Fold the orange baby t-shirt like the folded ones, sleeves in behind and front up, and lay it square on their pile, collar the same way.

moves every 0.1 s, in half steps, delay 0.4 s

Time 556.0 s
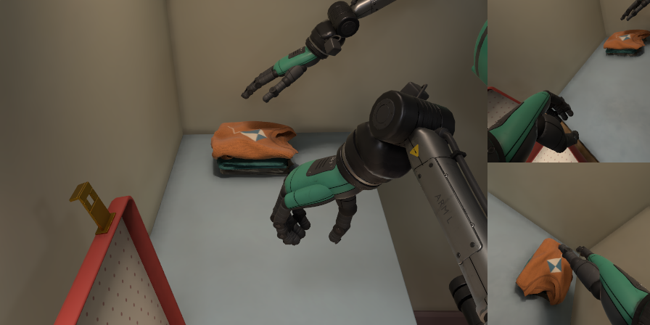C532 R519624510495600501401495515033t566597578i526642598m504648607r483639603l463618592e622542505 L518607377504600508588500452029t515475624i521431625m504431625r487431622l473429609e554581281

R484518493500498510500
R480522491502498512500
R480524491502498512500t501500499
R478526489501496514500
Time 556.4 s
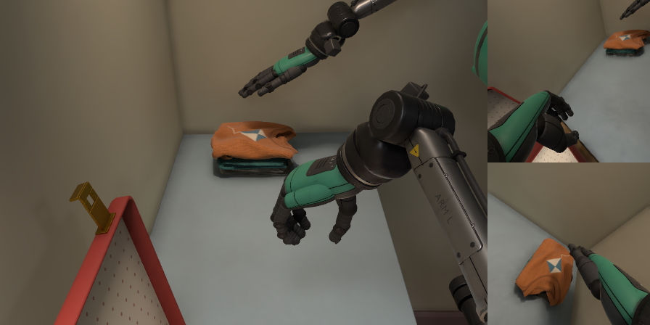C532 R518625510494600501401494515030t556604575i526644597m504653602r483644598l460621588e622542505 L518607377504600508588500452029t515475624i521431625m504431625r487431622l473429609e554581281

R477524491501496517500
R477526491501496517500t499500500
R475528492502496519500t499500500
R475530492502496519500
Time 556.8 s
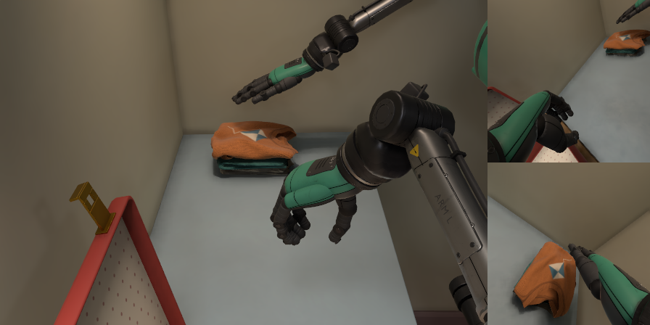C532 R514630508486599502402486513030t556604574i527644597m504653602r483644598l460621588e620546507 L518607377504600508588500452029t515475624i521431625m504431625r487431622l473429609e554581281

R478530492502496519500
R481530495504496520500
R482530494504496520500
R483530496501498517500
